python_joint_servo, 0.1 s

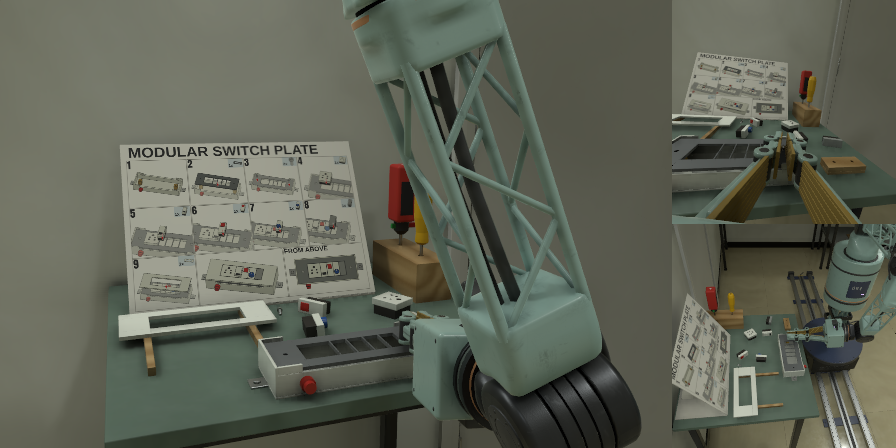R joints 14 73 129 82 -82 -155, 461 -446 56, -16 -97 -18, -98 17 -5, 8. Torso joints 152. Camera 812 219 344, -33 -92 -20, -94 33 1
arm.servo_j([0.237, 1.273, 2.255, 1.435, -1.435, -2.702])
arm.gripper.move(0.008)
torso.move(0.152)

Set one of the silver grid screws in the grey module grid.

arm.servo_j([0.239, 1.269, 2.257, 1.429, -1.424, -2.699])
arm.gripper.move(0.023)
